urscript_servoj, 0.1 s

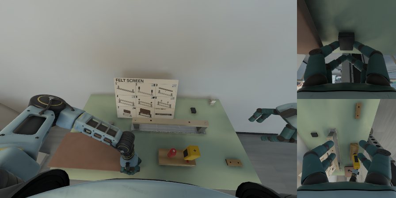R joints 92 110 -81 122 -75 97 14, 302 -430 311, 0 17 -99, -100 0 0, 58, tips 18 -37 130, 19 37 131, -19 37 131, -19 -37 131. L joints 72 34 -125 125 -108 59 9, 163 97 35, -37 -4 -93, 9 -100 0, 28, tips 19 22 131, 19 -23 131, -19 -7 126, -19 7 126. Torso joints 766. Base. Camera 128 2 680, 63 3 -78, 5 -100 0
servoj([1.6052, 1.9230, -1.4133, 2.1346, -1.3115, 1.6977, 0.2422]) # right
rq_move(122) # right
set_thumb([0.018, -0.037, 0.130]) # right
set_index([0.019, 0.037, 0.131]) # right
set_middle([-0.019, 0.037, 0.131]) # right
set_ring([-0.019, -0.037, 0.131]) # right
servoj([1.2543, 0.5950, -2.1838, 2.1782, -1.8873, 1.0343, 0.1620]) # left
rq_move(190) # left
set_thumb([0.019, 0.022, 0.131]) # left
set_index([0.019, -0.023, 0.131]) # left
set_middle([-0.019, -0.007, 0.126]) # left
set_ring([-0.019, 0.007, 0.126]) # left
set_torso([0.766])
set_base([0.000, 0.000, 0.0000])

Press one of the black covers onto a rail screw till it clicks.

servoj([1.3452, 0.6398, -2.1244, 2.2615, -1.7822, 1.1020, 0.1430]) # left
rq_move(225) # left
set_thumb([0.019, 0.010, 0.128]) # left
set_index([0.019, -0.003, 0.124]) # left
set_middle([-0.019, -0.005, 0.125]) # left
set_ring([-0.019, 0.005, 0.125]) # left
